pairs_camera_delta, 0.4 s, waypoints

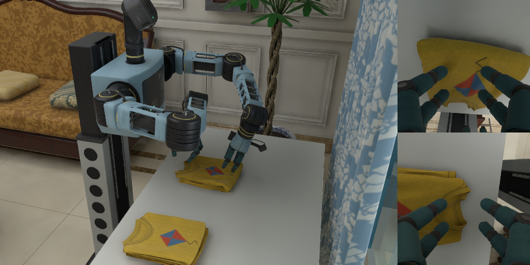R -54 78 1475, -22 83 52, -93 -34 15, 42, tips 19 -29 131, 19 30 131, -19 29 131, -19 -29 131. L 116 111 1481, -35 78 52, -20 49 -85, 42, tips 19 30 131, 19 -29 131, -19 -29 131, -19 29 131. Base. Camera 1623, 0 -88 -47

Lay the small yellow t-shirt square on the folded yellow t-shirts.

R: position x=+40 y=+21 z=-46 rotation rx=-0.4 ry=+1.2 rz=-0.2 grip=+1 thumb thumb_x=+0 thumb_y=+0 thumb_z=+0 index index_x=+0 index_y=+0 index_z=+0 middle middle_x=+0 middle_y=+1 middle_z=+0 ring ring_x=+0 ring_y=-1 ring_z=+0 | L: position x=+19 y=-24 z=+21 rotation rx=+5.7 ry=-18.7 rz=-15.5 grip=+1 thumb thumb_x=+0 thumb_y=+0 thumb_z=+0 index index_x=+0 index_y=-1 index_z=+0 middle middle_x=+0 middle_y=-1 middle_z=+0 ring ring_x=+0 ring_y=+1 ring_z=+0 | base forward=+0 left=+0 turn_left=+0.0
